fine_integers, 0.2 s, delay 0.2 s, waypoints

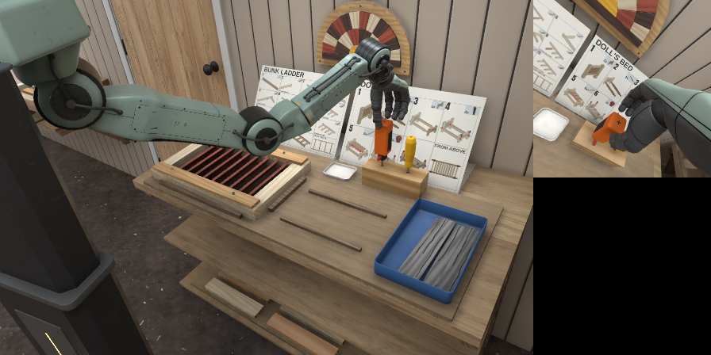R 710 -472 1069, -1 -1 -100, 96 -27 -1, 52, tips 20 23 148, 27 93 150, 5 94 150, -16 93 146. Camera -413 -659 1642, 73 40 -56, 41 -91 -12
70950,-47161,106878,25015,18998,-294,5209,1987,2254,14845,2711,9323,15012,522,9424,14979,-1594,9287,14566

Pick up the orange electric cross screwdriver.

71069,-47119,100995,24862,19181,-63,5295,1961,2112,14868,2713,9256,14990,510,9293,14979,-1594,9219,14566
